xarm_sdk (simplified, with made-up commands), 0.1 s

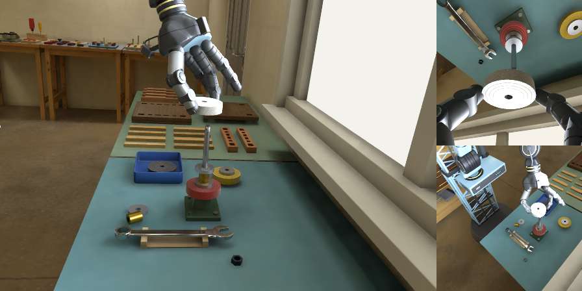R 685 1 267, 37 -25 -89, 56 83 0, 69, tips 0 -48 176, 30 113 166, 0 44 178, -30 113 166. Camera 617 -749 441, 14 93 -34, 99 -12 8
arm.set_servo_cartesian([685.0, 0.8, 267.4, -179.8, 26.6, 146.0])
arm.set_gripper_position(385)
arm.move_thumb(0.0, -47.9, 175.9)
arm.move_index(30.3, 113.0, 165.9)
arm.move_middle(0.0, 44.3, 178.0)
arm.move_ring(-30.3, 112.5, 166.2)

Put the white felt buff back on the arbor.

arm.set_servo_cartesian([695.0, 2.8, 251.4, -180.1, 27.7, 140.4])
arm.set_gripper_position(303)
arm.move_thumb(0.0, -46.2, 175.9)
arm.move_index(30.3, 113.3, 165.4)
arm.move_middle(0.0, 40.5, 177.6)
arm.move_ring(-30.3, 112.6, 166.2)
